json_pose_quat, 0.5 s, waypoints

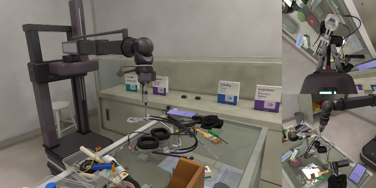R 1017 -310 190, 13 -18 -98, -78 59 -21, 10. Camera 1438 -846 396, -61 75 -26, 78 63 -3
{"arm": {"position": [1.017, -0.310, 0.190], "rotation": [0.018, -0.440, 0.891, -0.109], "gripper": 0.010}}

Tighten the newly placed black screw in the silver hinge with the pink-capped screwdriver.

{"arm": {"position": [1.017, -0.308, 0.189], "rotation": [0.063, 0.030, 0.994, -0.079], "gripper": 0.000}}
